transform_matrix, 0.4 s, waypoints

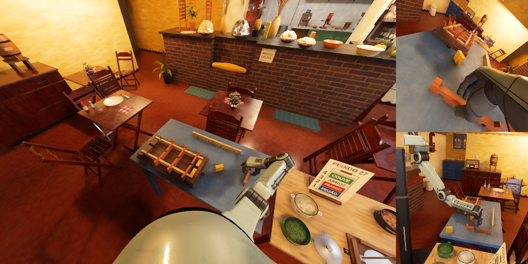R 493 -408 43, 0 0 -100, 66 75 0, 26, tips 19 34 149, 31 79 149, 8 79 149, -14 48 80. Base. Head -7 46. Camera 110 -10 887, 69 -8 -72, -12 -99 0
matrix: -0.752 0.659 0.002 0.493 0.659 0.752 -0.002 -0.408 -0.003 0.000 -1.000 0.043; gripper: 0.026; thumb: 0.019 0.034 0.149; index: 0.031 0.079 0.149; middle: 0.008 0.079 0.149; ring: -0.014 0.048 0.080
base: 0.000 0.000 0.000
head: -0.122 0.803

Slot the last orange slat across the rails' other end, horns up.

matrix: -0.752 0.659 0.002 0.493 0.659 0.752 -0.002 -0.408 -0.003 0.000 -1.000 0.044; gripper: 0.014; thumb: 0.020 0.041 0.149; index: 0.031 0.074 0.149; middle: 0.008 0.072 0.149; ring: -0.014 0.049 0.079
head: -0.109 0.807
